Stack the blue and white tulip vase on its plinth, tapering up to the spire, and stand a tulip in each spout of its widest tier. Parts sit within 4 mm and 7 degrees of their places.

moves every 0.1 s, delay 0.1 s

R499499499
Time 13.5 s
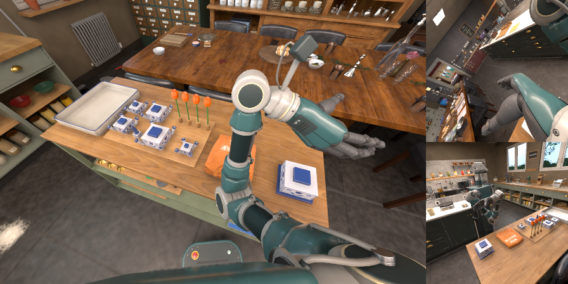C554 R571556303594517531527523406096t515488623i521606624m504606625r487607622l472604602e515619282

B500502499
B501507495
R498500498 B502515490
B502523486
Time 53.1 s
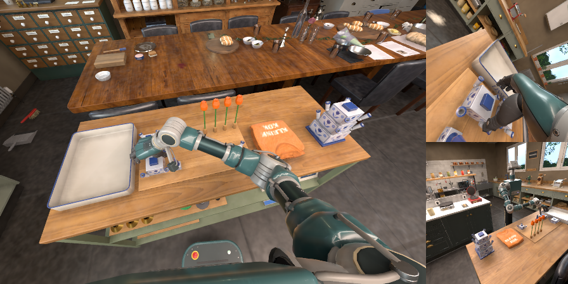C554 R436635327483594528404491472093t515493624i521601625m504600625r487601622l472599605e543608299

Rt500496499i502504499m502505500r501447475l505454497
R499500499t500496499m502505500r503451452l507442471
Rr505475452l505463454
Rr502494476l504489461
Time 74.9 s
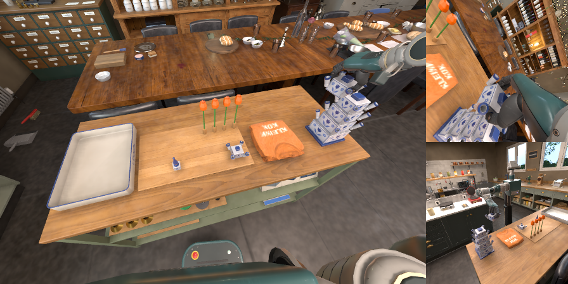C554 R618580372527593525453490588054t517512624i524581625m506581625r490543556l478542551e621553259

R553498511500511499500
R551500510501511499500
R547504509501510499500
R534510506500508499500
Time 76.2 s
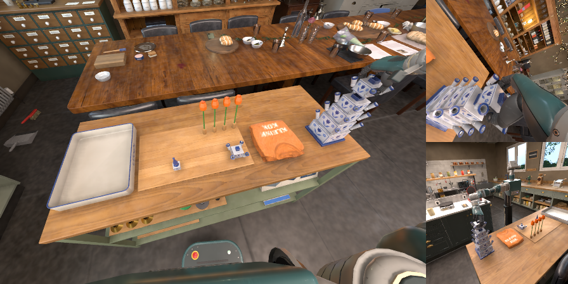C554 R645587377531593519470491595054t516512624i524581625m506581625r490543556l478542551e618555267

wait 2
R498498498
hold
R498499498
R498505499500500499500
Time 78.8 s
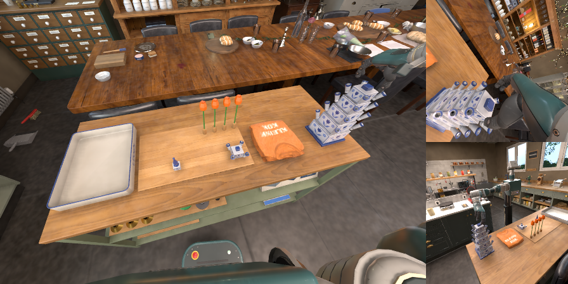C554 R640581377532593520464492593073t515504625i524591626m506592625r490540566l479539559e618554266

R451519485499482501500t500515499i500492500m500492499r500501498l500500498
R450522485499481501500t500502500i500499500m500498500r501500500l501500500
R450523485499481501500t500495500i500501500l500500501
R450523485499482501500r500500501
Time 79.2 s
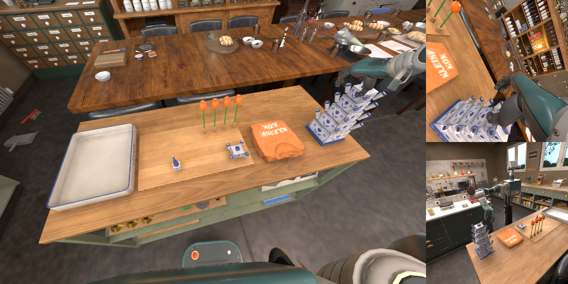C554 R618588371525593527440493579060t515512625i524587626m506587625r490540565l479539559e621554258

R450522485498482501500
R450522486498481501500
R450522486499481501500
R450522486499481501500
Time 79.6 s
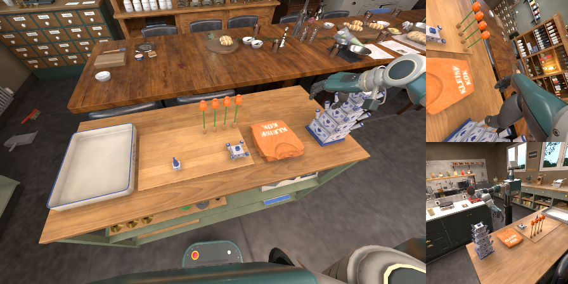C554 R598598365516594531421494561068t515506625i524588626m506588625r490540566l479539560e622555256

R450522486499482501500
R450522486499482500500
R451522486499481500500
R451522486498481501500
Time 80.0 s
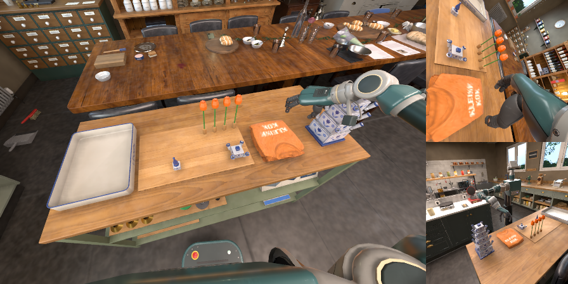C554 R577607359508594533408494538068t515506625i524588626m506588625r490540566l479539560e621558259

R450522486498482501500e494507517
R450522486499482501500
R451522486499482500500
R451523486499481500500
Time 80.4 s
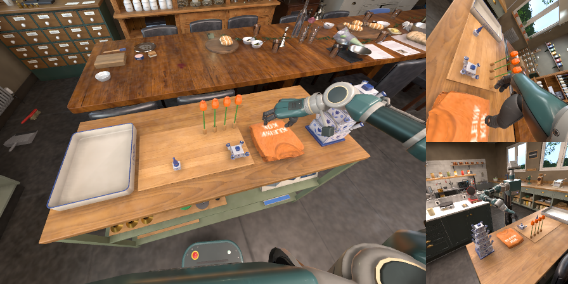C554 R557617354498595531401493513068t515506625i524588626m506588625r490540566l479539560e618562267

R451522486499481500500
R450522486498482501500
R453523487498483501500
R458525489499484501500e482514525
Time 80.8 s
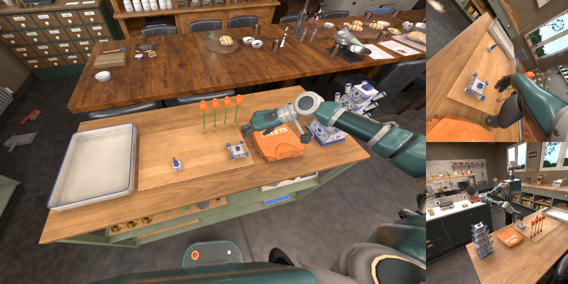C554 R536627348489596528401493487068t515506625i524588626m506588625r490540566l479539560e611569277

R470525491500489500500e486512517
R485522495500495500500
R496516497
hold
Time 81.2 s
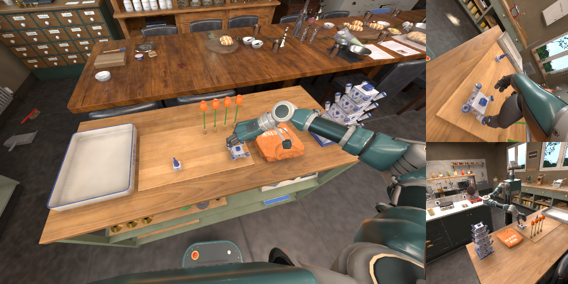C554 R526637345486596525404492474068t515506625i524589626m506588625r490540566l479539560e608574282

hold
hold
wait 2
R500499499
hold
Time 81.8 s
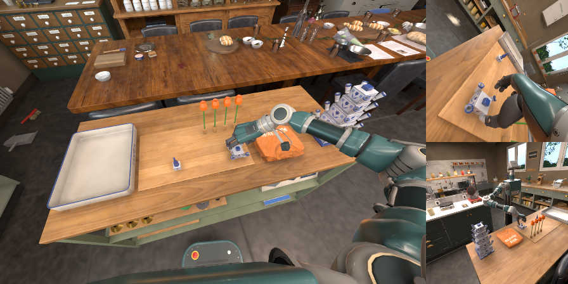C554 R526638345485596525404492474068t515506625i524589626m506588625r490540566l479539560e607574282

hold
R499501499
R500507499
R500515498
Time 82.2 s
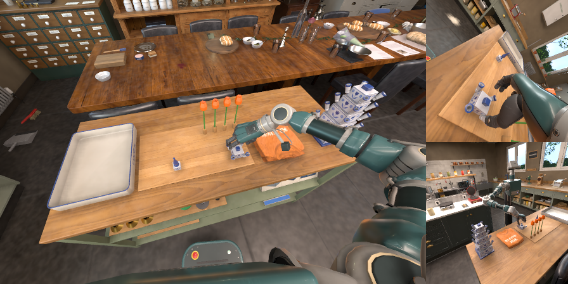C554 R527639345485596525404492474068t515506625i524589626m506588625r490540566l479539560e607574282

R499522498
R499526498t500503500i500498500m500497500
R499524498t500505500i500496500m500495500
R500520498501499499500m500495500
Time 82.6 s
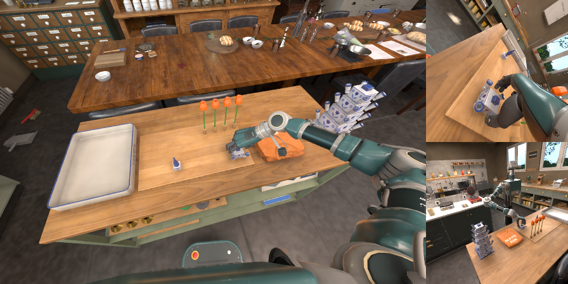C554 R527647345485596525404492474065t515507625i524587626m506587625r490540566l479539560e606578282

R499511498t500504500i500496500m500495500
R499504498500500500500t500504500i500496500m500495500
Rt500504500i500496500m500495500
Rt500504500i500495500m500495500
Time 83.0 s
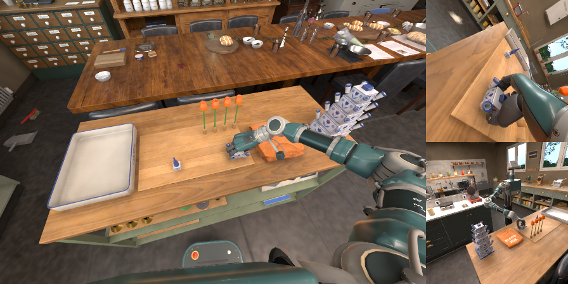C554 R527652344485596525404492473054t515512625i524582626m506580625r490540566l479539560e605580282

Rt500504500i500495500m501500500
Rt500504500i500495500m500501500
Rt500504500i500494500m500502500
Rt500501500i500499500m500499500
